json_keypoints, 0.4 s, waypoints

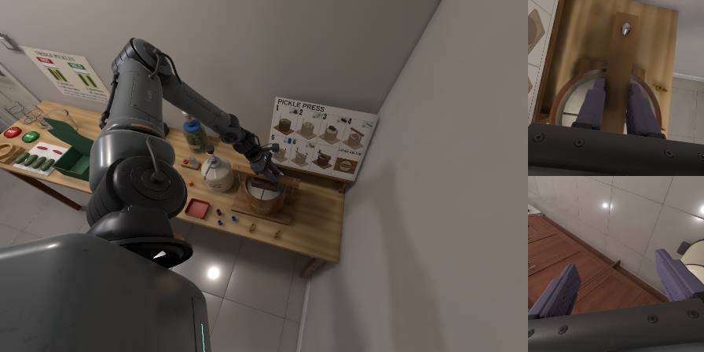R -32 -165 818, -63 10 -77, 76 -8 -64, 94. L 343 522 1027, 50 -30 -81, -51 -86 0, 29. Base. Head 75 57. Camera 178 67 1772, 14 52 -84, 97 -25 0
{"right": {"points": [43.4, -176.4, 910.4, -76.0, -160.1, 854.6, 11.1, -169.6, 781.7]}, "left": {"points": [282.1, 558.0, 1124.7, 330.0, 501.0, 1027.4, 355.1, 543.3, 1027.4]}, "base": [0.0, 0.0, 0.000], "head": [1.315, 0.998]}

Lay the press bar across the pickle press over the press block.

{"right": {"points": [43.4, -176.4, 910.4, -76.0, -160.0, 854.6, 11.1, -169.5, 781.7]}, "left": {"points": [280.9, 557.0, 1098.4, 337.2, 513.5, 1001.2, 347.2, 530.8, 1001.3]}, "base": [-0.1, -0.2, 0.000], "head": [1.313, 0.998]}
